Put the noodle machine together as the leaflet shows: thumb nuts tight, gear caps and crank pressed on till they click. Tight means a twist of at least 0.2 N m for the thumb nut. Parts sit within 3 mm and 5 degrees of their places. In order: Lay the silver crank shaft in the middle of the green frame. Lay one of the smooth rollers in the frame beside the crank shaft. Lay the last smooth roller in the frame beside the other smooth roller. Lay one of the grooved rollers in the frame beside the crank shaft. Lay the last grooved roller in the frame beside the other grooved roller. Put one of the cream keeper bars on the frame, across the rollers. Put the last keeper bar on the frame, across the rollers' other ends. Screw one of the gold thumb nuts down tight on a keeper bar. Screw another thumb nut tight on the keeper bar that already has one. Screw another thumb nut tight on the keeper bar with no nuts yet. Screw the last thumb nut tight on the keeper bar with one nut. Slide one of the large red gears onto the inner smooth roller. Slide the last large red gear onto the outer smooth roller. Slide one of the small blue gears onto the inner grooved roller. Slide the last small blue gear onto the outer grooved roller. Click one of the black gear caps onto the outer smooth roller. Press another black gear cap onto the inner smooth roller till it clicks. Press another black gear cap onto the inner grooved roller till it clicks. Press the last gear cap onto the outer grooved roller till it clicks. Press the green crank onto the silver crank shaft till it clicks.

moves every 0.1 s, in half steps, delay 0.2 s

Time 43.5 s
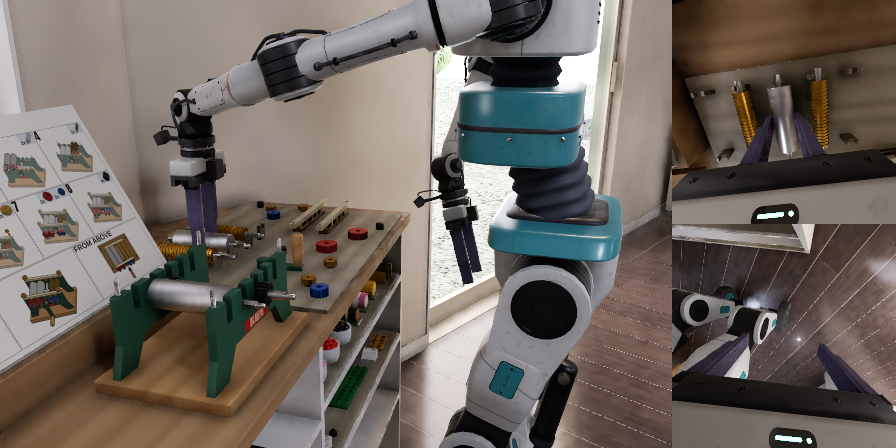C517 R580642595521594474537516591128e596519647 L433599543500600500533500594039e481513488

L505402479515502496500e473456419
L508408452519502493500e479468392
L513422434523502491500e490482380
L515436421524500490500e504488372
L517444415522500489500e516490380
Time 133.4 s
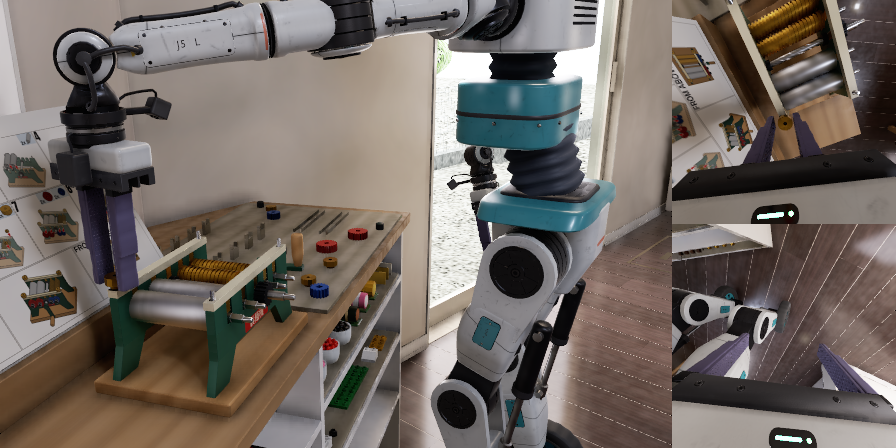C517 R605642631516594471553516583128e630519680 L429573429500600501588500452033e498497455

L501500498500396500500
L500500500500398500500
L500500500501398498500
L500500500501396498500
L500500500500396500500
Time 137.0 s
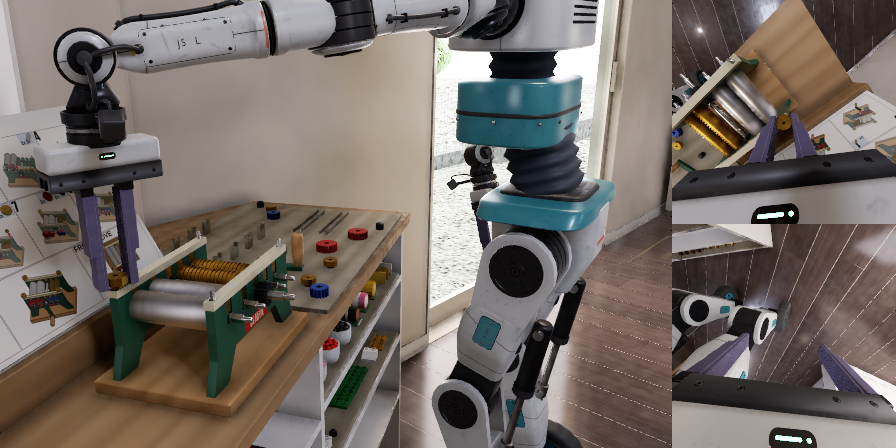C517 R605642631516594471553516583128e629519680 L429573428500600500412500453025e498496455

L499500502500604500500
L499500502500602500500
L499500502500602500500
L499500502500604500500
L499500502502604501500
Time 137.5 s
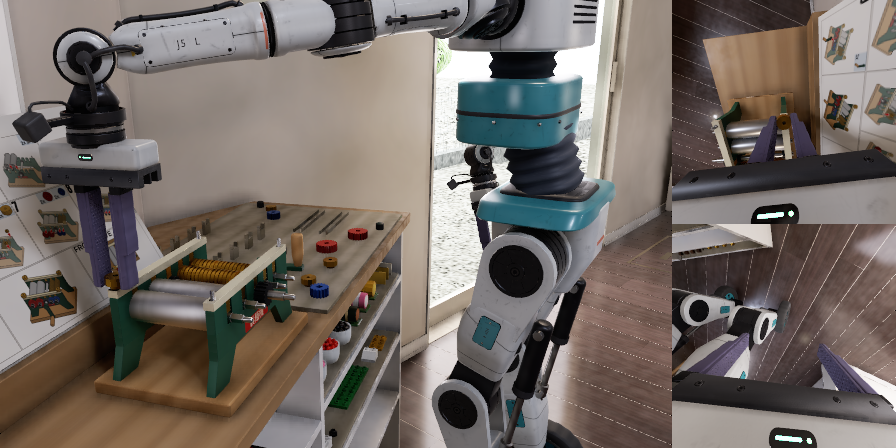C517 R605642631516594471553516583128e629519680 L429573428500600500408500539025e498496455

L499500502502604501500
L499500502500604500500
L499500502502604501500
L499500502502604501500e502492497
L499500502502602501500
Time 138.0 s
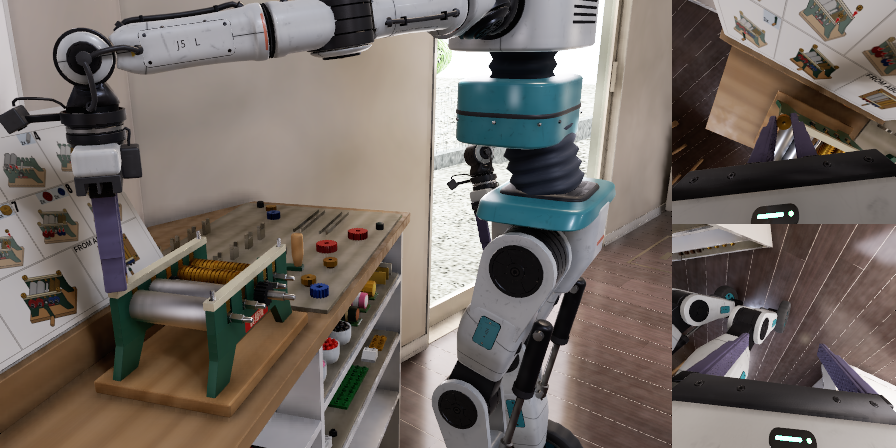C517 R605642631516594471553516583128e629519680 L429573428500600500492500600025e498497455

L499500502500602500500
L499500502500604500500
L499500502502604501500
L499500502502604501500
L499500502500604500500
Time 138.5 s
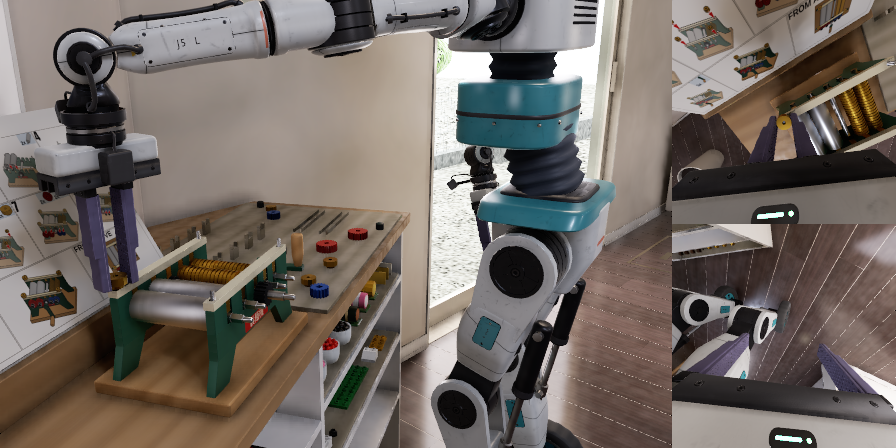C517 R605642631516594471553516583128e629519680 L429573428500600500579500561025e498496455

L499500502500604500500
L499500502500602500500
L499500502500602500500
L499500502500604500500
L499500502502604501500
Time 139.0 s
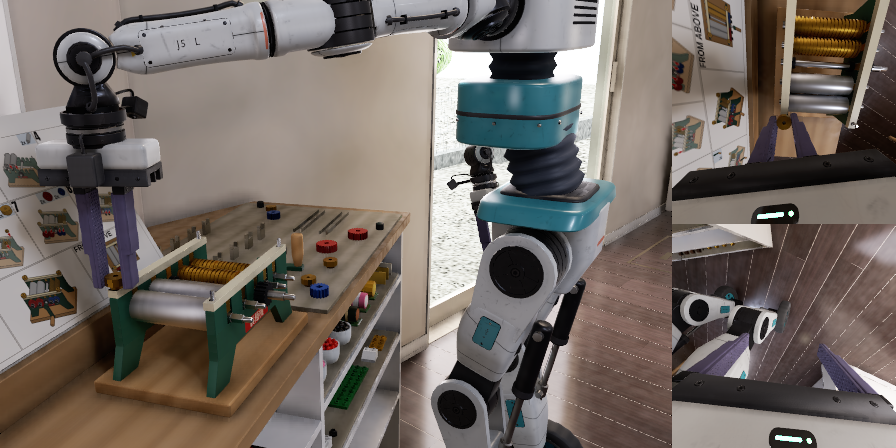C517 R605642631516594471553516583128e629519680 L429573428500600500597500478025e498496455

L499500502502598501510
L499500502502564501508
L499500502502520501500
L499500502500464500500
L499500502500418500500
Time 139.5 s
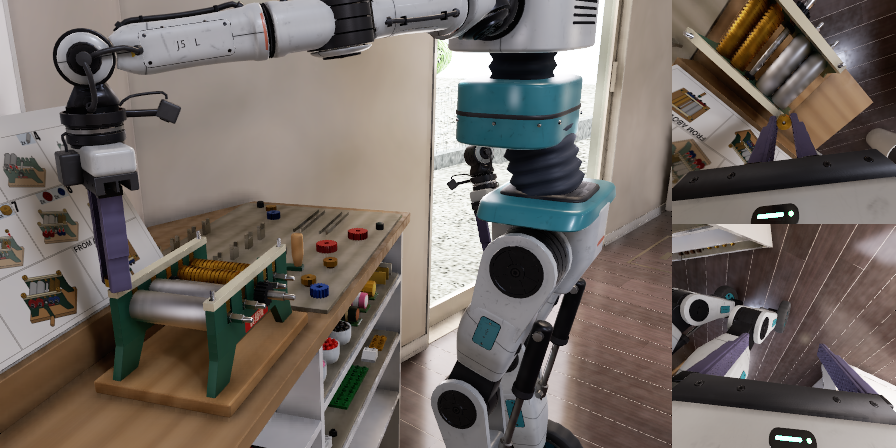C517 R605642631516594471553516583128e629519680 L429573428500600500554500416025e498497455

L501500498500398500500
L502500497500396500500
L501500498500396500500e503488495
L500500500500396500500
L500498500500392500500
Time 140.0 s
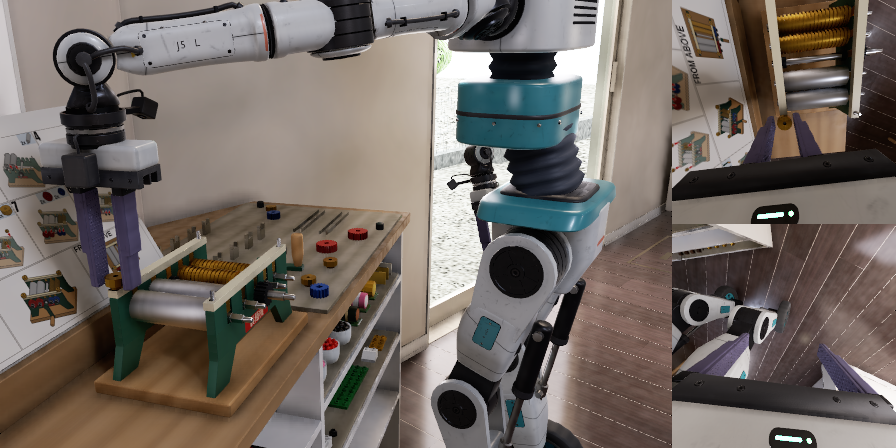C517 R605642631516594471553516583128e629519680 L429573429500600500598500479033e498497455

L500500500500396500500
L501500498500398500500
L500500500500396500500
L502500501500396500500
L502500501501398498500
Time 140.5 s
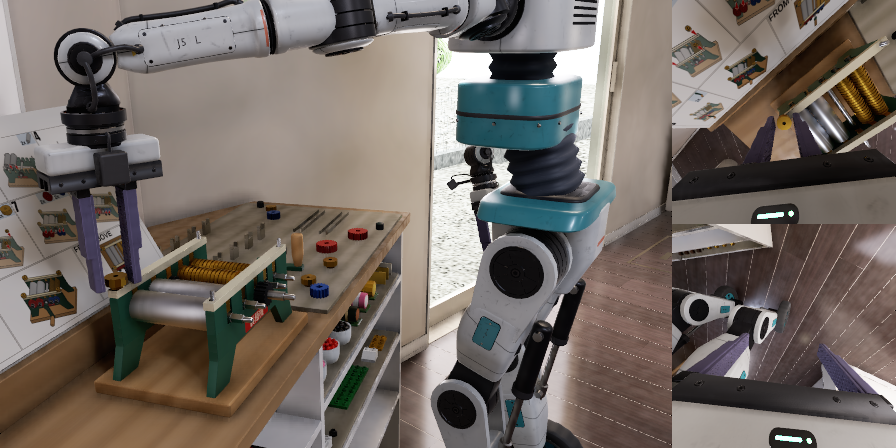C517 R605642631516594471553516583128e629519680 L429573428500600500571500571033e499496455

L500500500501398498500
L499500502500396500500
L500500500500396500500
L501500498500396500500
L500502500500398500500
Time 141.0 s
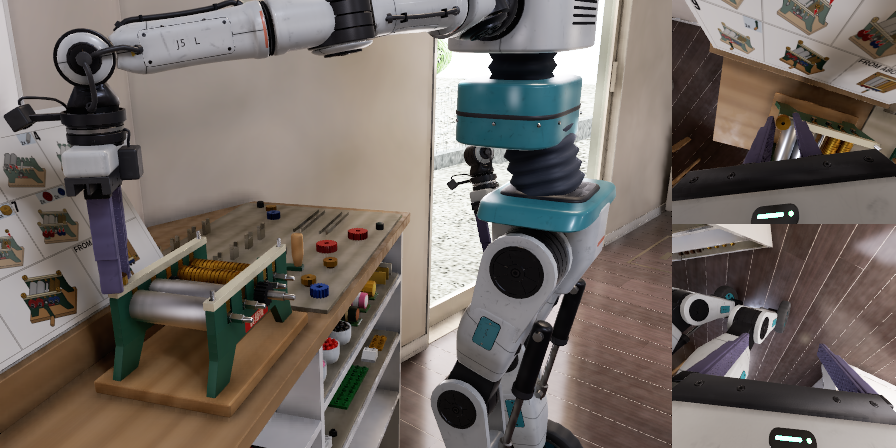C517 R605642631516594471553516583128e629519680 L429573428500600500470500595033e498496455

L499500502500398500500
L500498500500396500500
L500500500500396500500
L500500500500398500500
L500500500500398500500
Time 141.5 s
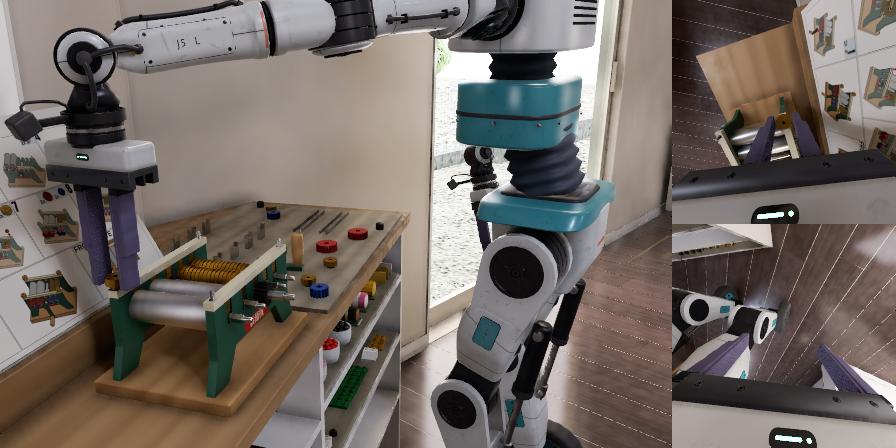C517 R605642631516594471553516583128e629519680 L429573429500600500404500527033e498496455

L500500500502396501500
L500500500502396501500
L500500500500396500500
L500500500500396500500
L500500500500398500500
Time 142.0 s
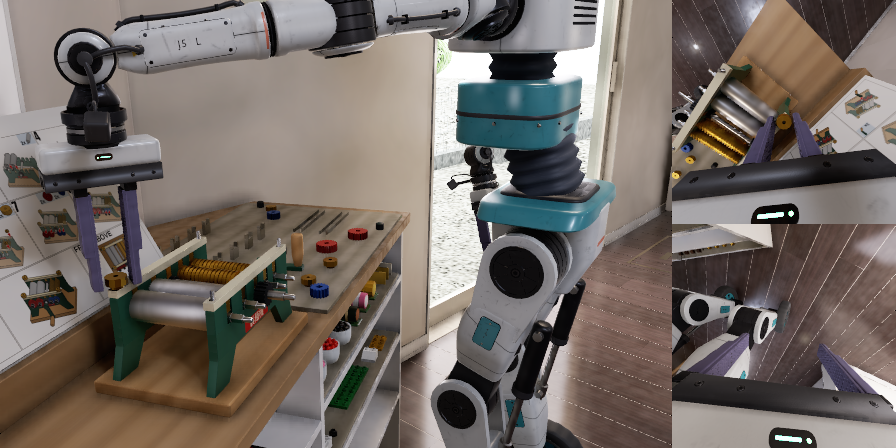C517 R605642631516594471553516583128e629519680 L429573429500600501418500442033e499496455

L500500500500404500466e496494499
L500500500500436500500
L500500500500474500500
L500500500500494500500
hold
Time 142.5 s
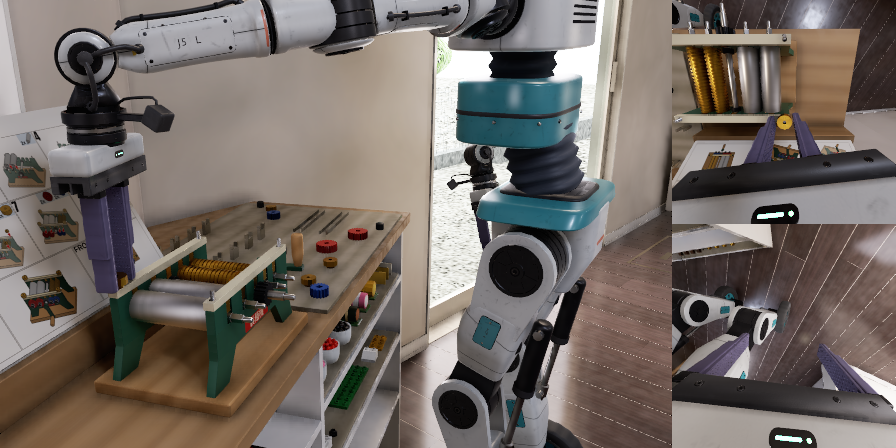C517 R605642631516594471553516583128e629519680 L429573428500600500483500401025e499496455

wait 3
L502500501500544500500
L502500501500588500500
L502500501500604500500
L500500500500606500500
L500500500500606500500
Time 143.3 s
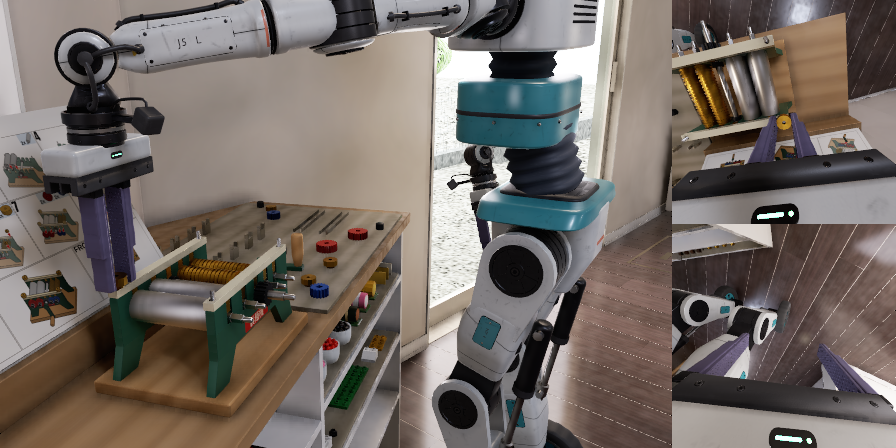C517 R605642631516594471553516583128e629519680 L429573428500600500445500417025e499496455

L500500500500606500500
L500500500500606500500
L500500500500604500500
L500500500500604500500
L500500500499606502500
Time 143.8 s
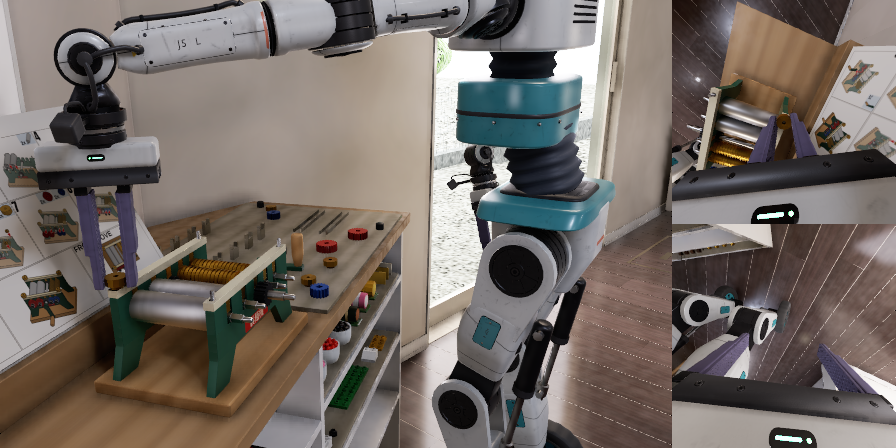C517 R605642631516594471553516583128e629519680 L429573428500600501400500493025e498496455

L499500502499606502500
L499500502500604500500
L499500502500604500500
L499500502500604500500
L499500502500604500500
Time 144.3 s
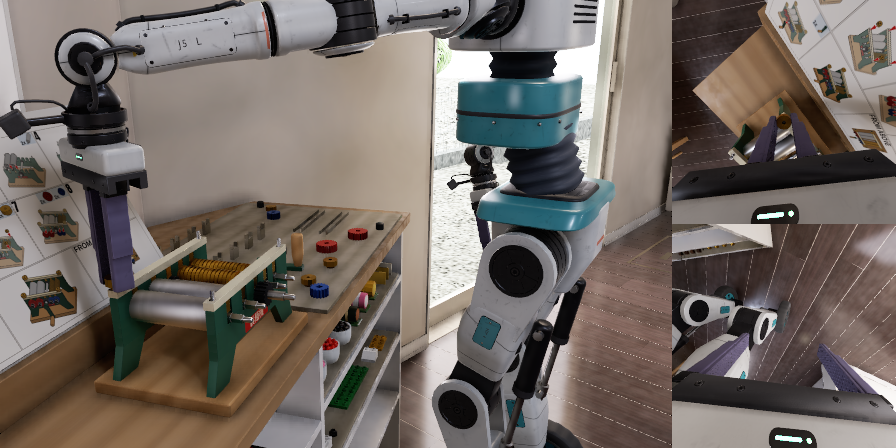C517 R605642631516594471553516583128e629519680 L429573428500600500440500580025e499496455

L499500502500606500500e496496499
L499500502500606500500
L499500502500604500500
L499500502500604500500
L499500502500606500500
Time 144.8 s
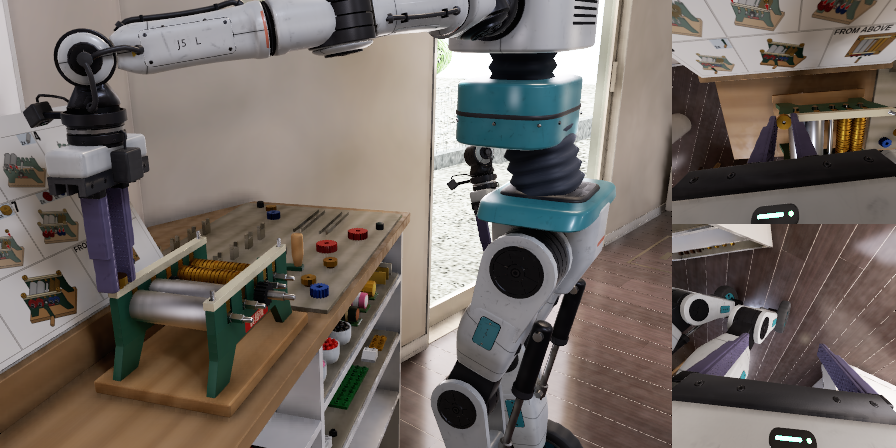C517 R605642631516594471553516583128e629519680 L429573428500600500535500594025e498496455

L498500503500606500500
L498500503502606501500
L499500502502606501500
L499500502500598500500
L501500503500562500500
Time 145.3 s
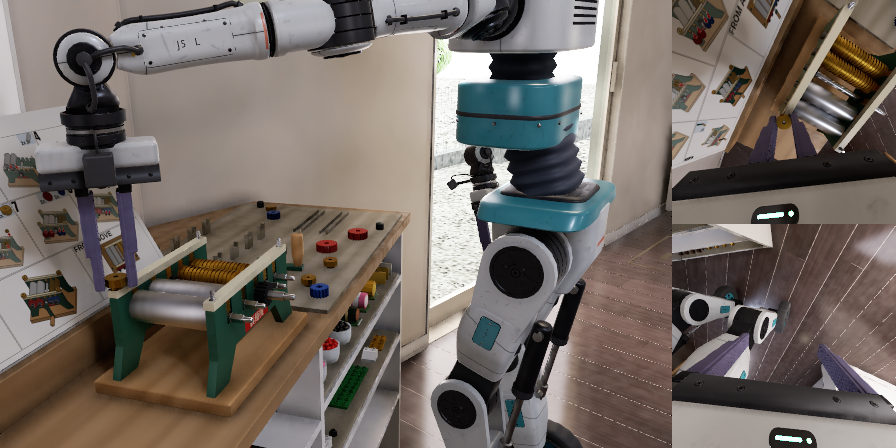C517 R605642631516594471553516583128e629519680 L429573428500600500599500511025e498497455

hold
L498500499
L498500499500502500500
hold
hold
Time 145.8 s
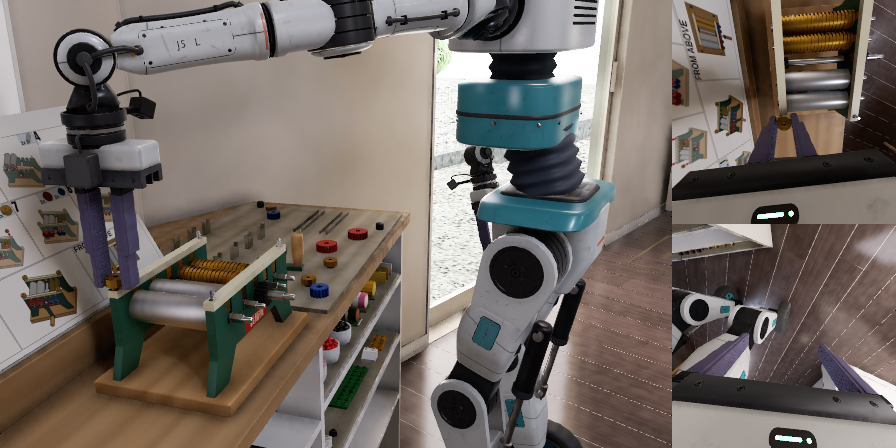C517 R605642631516594471553516583128e629519680 L429573429500600500597500475025e498497455

L498500499499526502500
L498500499499546502500
L498500499502534501500
hold
L499500502
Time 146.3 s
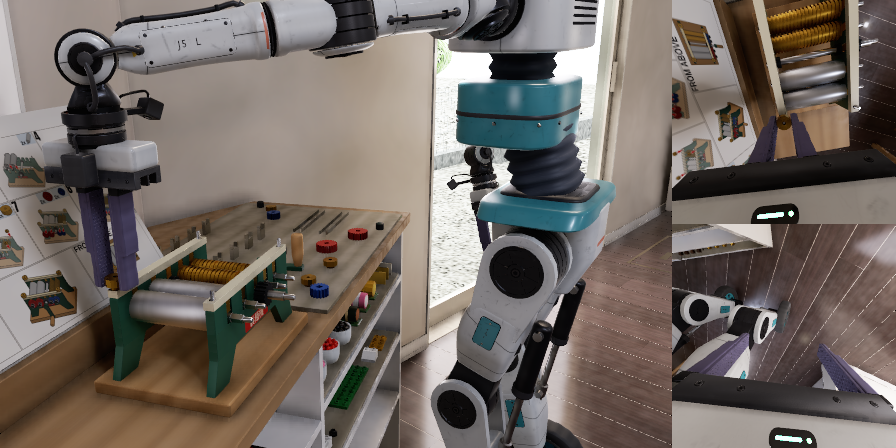C517 R605642631516594471553516583128e629519680 L429573428500600500591500458025e499496455

hold
hold
L499500502500544500500
L499500502500582500500
L499500502499562502500
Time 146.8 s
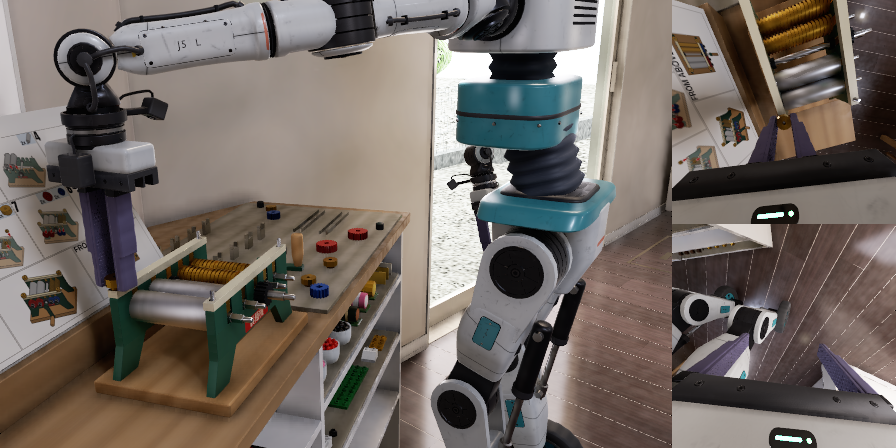C517 R605642631516594471553516583128e629519680 L429573428500600500588500452024e498497455

L499500502499526502500
L499500502500510500500
hold
hold
L499500502502504501510
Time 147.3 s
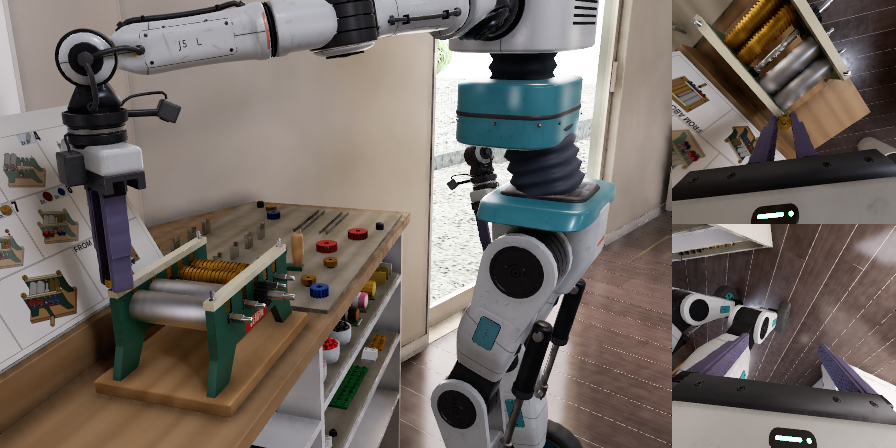C517 R605642631516594471553516583128e629519680 L429573428500600500564500423024e499496455

hold
hold
hold
hold
hold
hold
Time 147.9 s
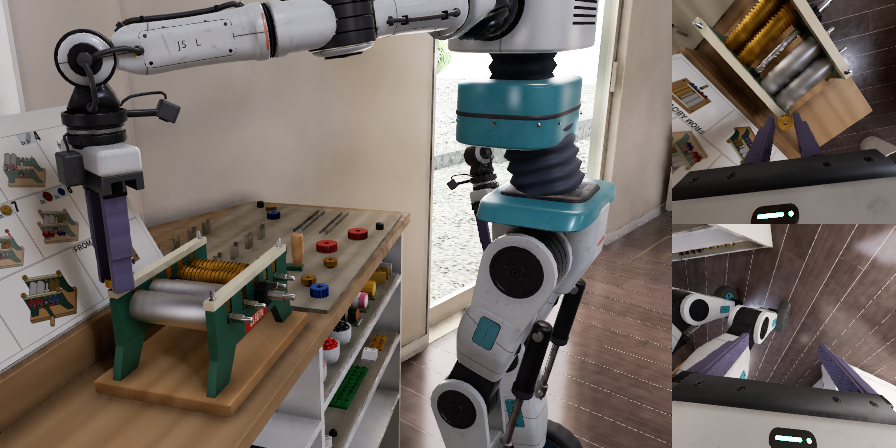C517 R605642631516594471553516583128e629519680 L429573429500600501562501422034e499497455

hold
L499500497
L501500496
hold
hold
hold
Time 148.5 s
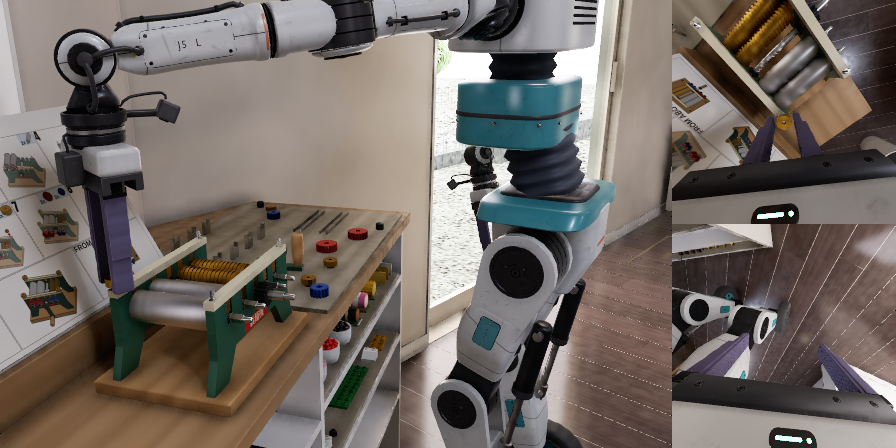C517 R605642631516594471553516583128e629519680 L429573428500600501562501422034e499497455

L500476500
L501450506500498500504
L504434527501492498500
L506432552502484497500
L509452576505478496500
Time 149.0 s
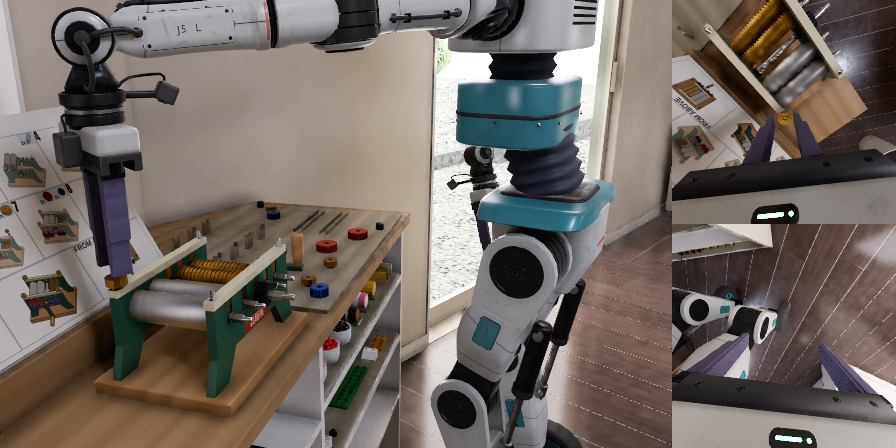C517 R605642631516594471553516583128e629519680 L429566429500600501563501423034e500495454

L513476595506476494500
L514492604507476493500
L513498605506476494500
L512504607506474494500
L511510604505474496500
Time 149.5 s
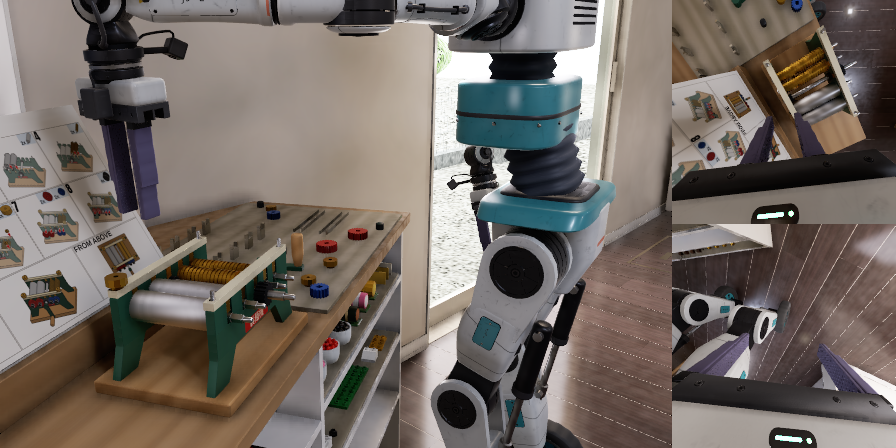C517 R605642631516594471553516583128e629519680 L432557453503600505578501438038e505490449

L511514604505474496500
L514516604503474495500
L514518604503474495500
L514518601503472495500
L512520600501472496500
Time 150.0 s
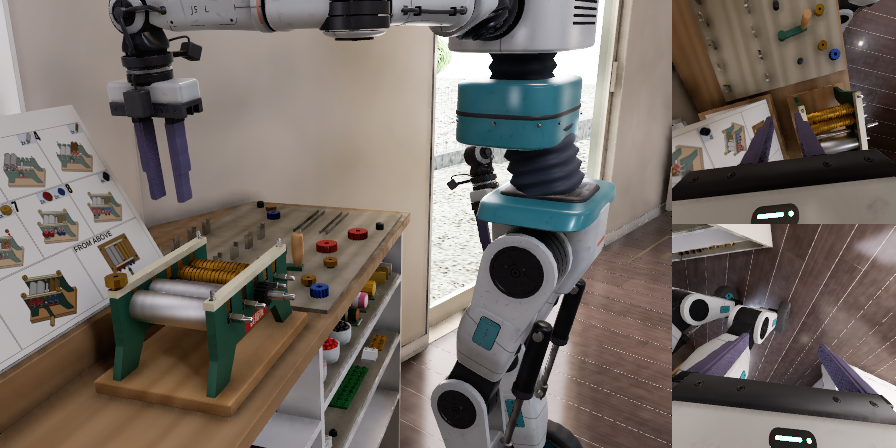C517 R605642631516594471553516583128e629519680 L436560482505600508591499459038e503491450

L514522601499472497500
L514522601499470497500e470516530
L515524599499468497500
L513524598499468497500
L516528598498470496500
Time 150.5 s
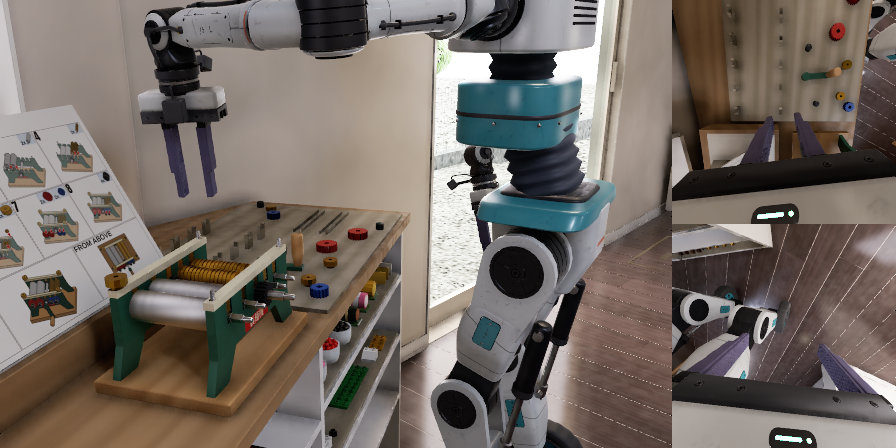C517 R605642631516594471553516583128e629519680 L440566513505599510599496489038e495498459

L516528598497468498500
L516528598497468498500
L514528597497468498500
L514528597497466501500
L514528597497466501500
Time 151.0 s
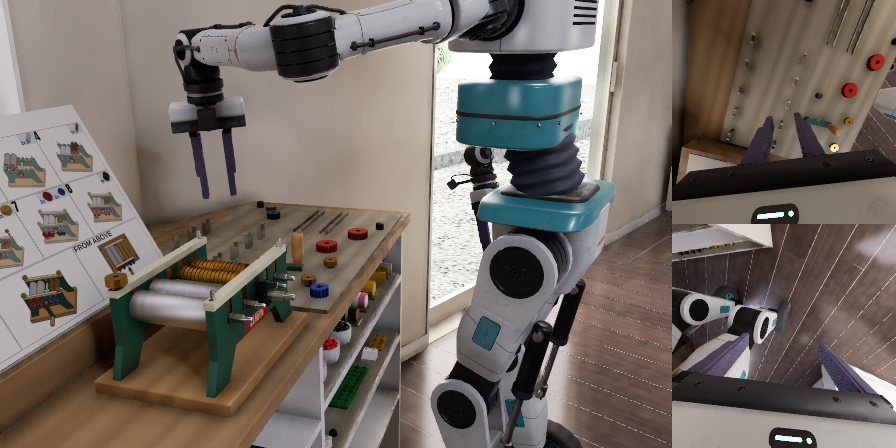C517 R605642631516594471553516583128e629519680 L444573537505600508599493516038e487504471

L514530597496466499500
L514530597494466501500e479518580
L516530598496466502500
L517528596496466502500
L517530596496466502500
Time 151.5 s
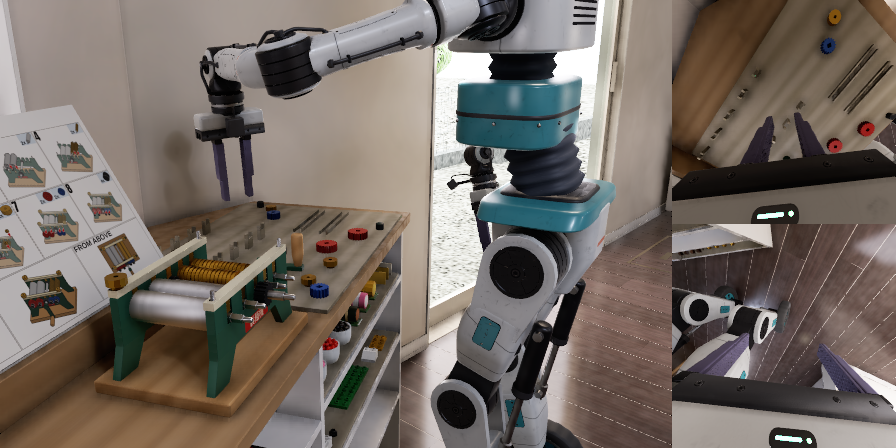C517 R605642631516594471553516583128e629519680 L448581564503600505588495547038e481512492

L514528597496466502500
L516528598496468502500
L516526598498470503500
L514522594498472503500
L512516576499480502500
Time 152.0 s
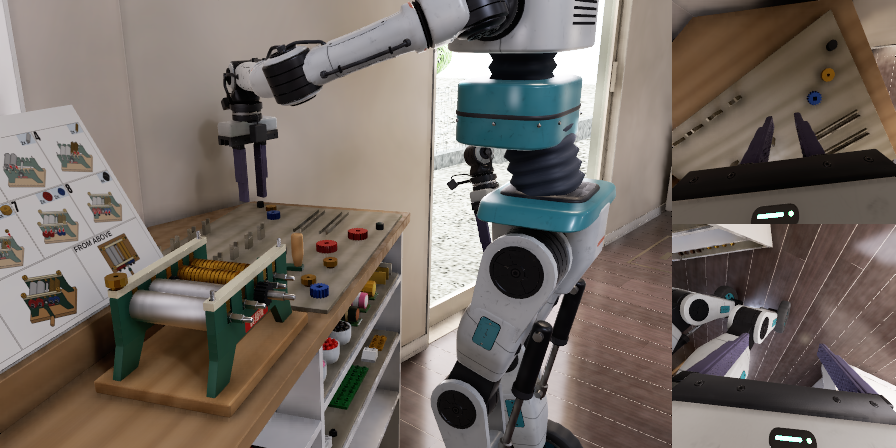C517 R605642631516594471553516583128e629519680 L454590594501600500567499575038e482518524

L509510554502488501500
L503506528502494501500
hold
hold
hold
